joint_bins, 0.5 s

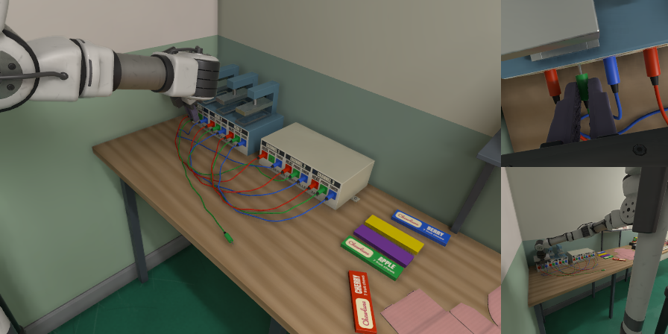R joints 4 74 -99 71 57 -70 76, 819 328 54, 35 1 -94, 0 -100 -1, 10. Torso joints 678. Base. Camera 152 -550 631, 61 55 -58, 70 -71 6

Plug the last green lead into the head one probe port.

125 128 130 119 127 131 124 0 128 128 128 128
